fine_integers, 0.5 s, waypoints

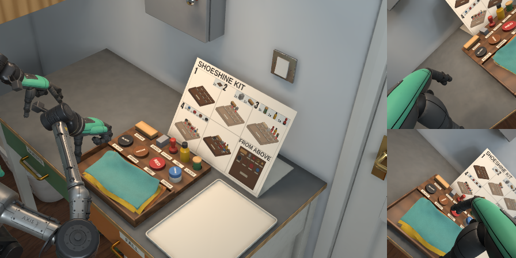R 421 -154 198, 2 0 -100, 98 21 2, 96, tips 15 -13 123, 24 105 125, 6 107 126, -10 40 66, -21 39 60. L 415 118 193, 0 0 -100, -100 8 0, 96, tips 15 12 123, 24 -105 124, 6 -106 126, -10 -40 66, -22 -39 60. Base. Camera -87 -1133 1172, 52 56 -65, 74 -68 1
42114,-15414,19798,19636,24354,183,9600,1498,-1271,12272,2358,10483,12462,632,10663,12572,-986,3996,6602,-2141,3874,5964,41508,11808,19305,21245,-23099,2,9600,1518,1184,12306,2359,-10540,12443,621,-10610,12555,-1023,-4024,6621,-2164,-3867,5971,0,0,0

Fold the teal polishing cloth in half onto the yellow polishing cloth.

41118,-12354,20388,19629,24377,171,9600,1517,-1277,12271,2358,10609,12409,627,10683,12569,-988,4004,6605,-2087,3948,5906,40642,14769,19892,21240,-23099,-33,9600,1520,1203,12354,2354,-10565,12451,616,-10630,12552,-1025,-4026,6638,-2102,-3943,5905,2,-18,1
